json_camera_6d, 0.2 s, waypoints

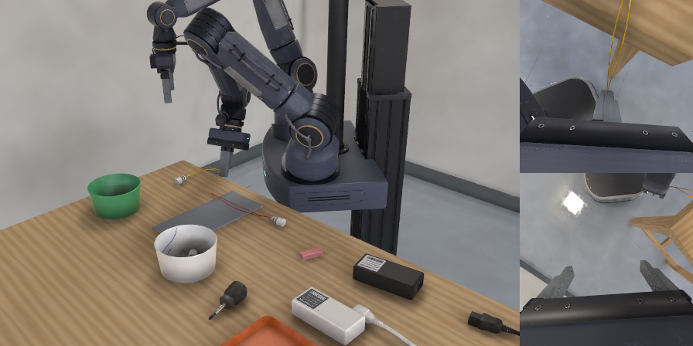R -267 -238 1735, 2 90 43, 7 43 -90, 110. L -103 0 1676, -15 99 5, -92 -16 37, 0. Camera 1474, -2 -90 -43
{"right": {"position": [-0.267, -0.238, 1.735], "rotation": [0.997, -0.053, 0.054, 0.072, 0.432, -0.899], "gripper": 0.110}, "left": {"position": [-0.103, 0.000, 1.676], "rotation": [-0.371, -0.012, -0.929, -0.916, -0.160, 0.368], "gripper": 0.000}}

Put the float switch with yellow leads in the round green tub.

{"right": {"position": [-0.266, -0.238, 1.735], "rotation": [0.997, -0.052, 0.055, 0.072, 0.432, -0.899], "gripper": 0.110}, "left": {"position": [-0.104, -0.011, 1.670], "rotation": [-0.370, -0.011, -0.929, -0.916, -0.161, 0.367], "gripper": 0.000}}
